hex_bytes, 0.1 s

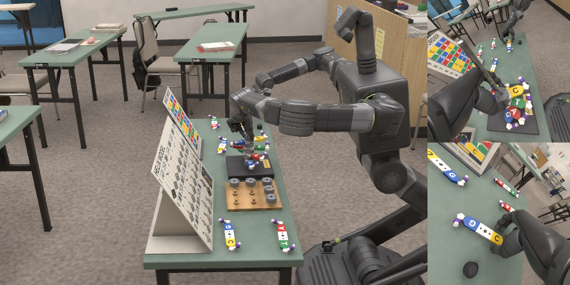R 109 801 2003, 0 100 0, -100 0 1, 38, tips 15 20 125, 24 73 125, 6 73 125, -10 40 66, -21 39 60. L 108 676 1565, 29 95 12, 39 0 -92, 33, tips 15 -22 125, 24 -70 126, 7 -70 125, -11 -43 56, -22 -42 51. Base. Camera 821, -1 41 91, 100 3 0

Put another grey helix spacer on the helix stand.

7F97FA81D800800800B6C8008008008008008008008008008008008008008008007BC81C77B80080080087E7FF7EF8008008008008008008008007F381A8007F381A800800800
